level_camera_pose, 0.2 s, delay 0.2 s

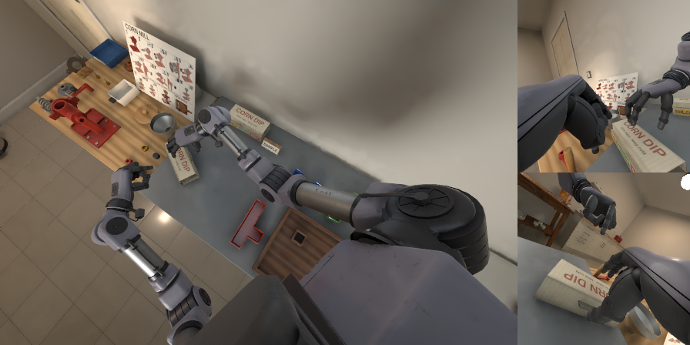R -306 657 303, -41 90 -15, -85 -43 -31, 74, tips 15 3 124, 25 91 125, 5 92 125, -15 90 121, -37 88 109. L -392 581 204, 27 68 68, 36 58 -73, 0, tips 21 -44 80, 20 -47 124, 5 -43 75, -11 -40 66, -27 -38 59. Base. Camera 1584, 0 95 31, 100 0 0
R424664326459590485415457469074t500500500i500500500m500500500r500500500l500500500 L402645301527568568536558427000t500500500i500500500m500500500r500500500l500500500 B500500500

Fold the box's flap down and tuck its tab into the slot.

R436648326451585482420448470073t500499500l499502499 L402645301528568568536558427000m500500501
